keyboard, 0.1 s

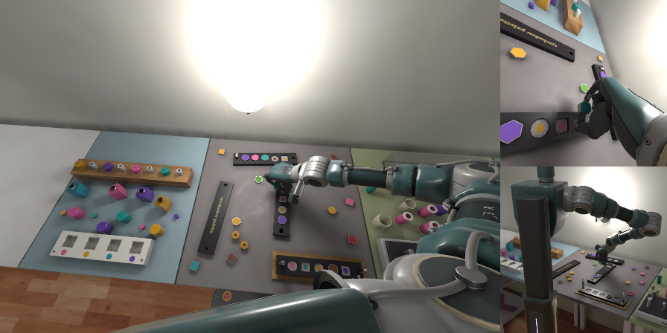R 98 703 342, 0 100 0, -82 0 57, 13, tips 18 28 106, 18 67 108, 7 45 63, -10 41 57, -22 42 52. Base. Camera 753, 0 85 52, 100 0 0

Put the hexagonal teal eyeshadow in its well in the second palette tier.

> d7 f6 w1 e1 x13 little 0 0 -1
